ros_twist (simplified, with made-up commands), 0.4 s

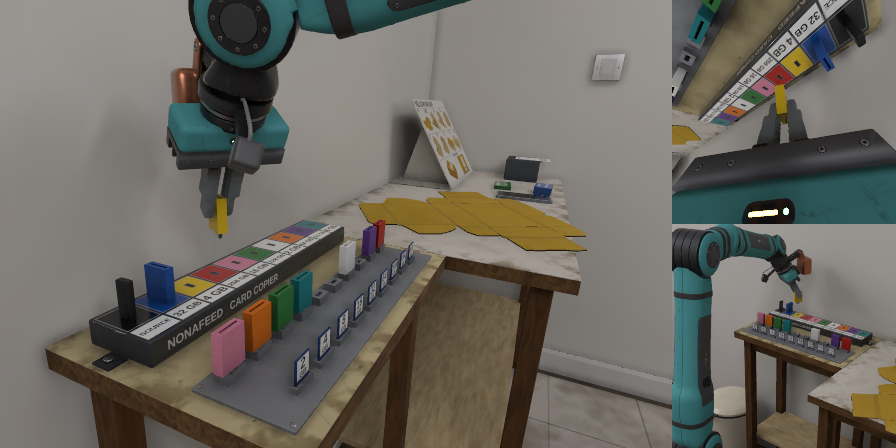R 744 111 134, 43 -25 -87, 50 87 0, 11. Camera 415 482 258, 41 -87 -29, -90 -44 4

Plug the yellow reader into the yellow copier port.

twist: {linear: {x: 0.052, y: 0.035, z: -0.060}, angular: {x: 0.00, y: -0.01, z: 0.73}}
gripper: {position: 0.000}
